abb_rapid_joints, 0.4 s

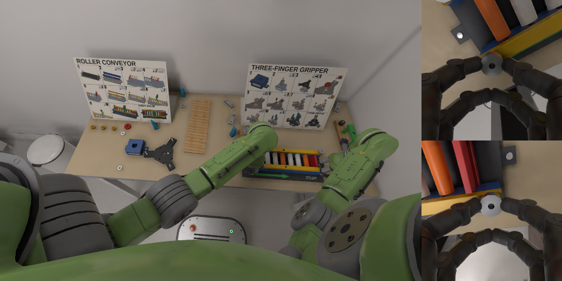R joints 41 -24 73 50 138 122 -166, 373 -455 80, 0 0 -100, -12 -99 0, 17, tips 19 -17 145, 18 16 145, -18 5 141, -18 -5 141. L joints -48 -13 78 27 36 -112 143, 374 -128 80, 1 0 -100, -53 -85 0, 17, tips 19 16 145, 18 -16 145, -18 -5 141, -18 5 141. Torso joints 755. Base. Camera 97 3 803, 47 4 -88, 8 -100 0
T_ROB_R: MoveAbsJ [41.2,-24.4,72.6,50.3,137.9,121.7,-166.1], vmax, fine, tool0;
T_ROB_R: g_MoveTo 16.8;
T_ROB_R: Set_thumb [18.6,-16.6,145.4];
T_ROB_R: Set_index [18.4,16.2,145.1];
T_ROB_R: Set_middle [-18.4,5.1,140.9];
T_ROB_R: Set_ring [-18.4,-4.8,140.9];
T_ROB_L: MoveAbsJ [-48.1,-13.3,77.8,27.5,36.2,-111.5,142.5], vmax, fine, tool0;
T_ROB_L: g_MoveTo 16.8;
T_ROB_L: Set_thumb [18.6,16.3,145.3];
T_ROB_L: Set_index [18.4,-16.5,145.4];
T_ROB_L: Set_middle [-18.4,-5.3,140.5];
T_ROB_L: Set_ring [-18.4,4.6,140.6];
Set_torso [755.5];
Set_base [0.0,0.0,0.0];

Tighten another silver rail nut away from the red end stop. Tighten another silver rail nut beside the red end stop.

T_ROB_R: MoveAbsJ [39.2,-21.9,65.9,57.3,135.4,126.2,-118.2], vmax, fine, tool0;
T_ROB_R: g_MoveTo 2.0;
T_ROB_R: Set_thumb [18.6,9.2,132.2];
T_ROB_R: Set_index [18.4,-19.7,124.7];
T_ROB_R: Set_middle [-18.4,-18.2,126.7];
T_ROB_R: Set_ring [-18.4,18.3,126.6];
T_ROB_L: MoveAbsJ [-45.9,-11.6,72.8,32.7,38.1,-114.7,93.7], vmax, fine, tool0;
T_ROB_L: g_MoveTo 1.6;
T_ROB_L: Set_thumb [18.6,-9.6,132.3];
T_ROB_L: Set_index [18.4,20.5,124.4];
T_ROB_L: Set_middle [-18.4,17.2,127.1];
T_ROB_L: Set_ring [-18.4,-17.9,126.4];
Set_base [-0.1,0.0,0.0];
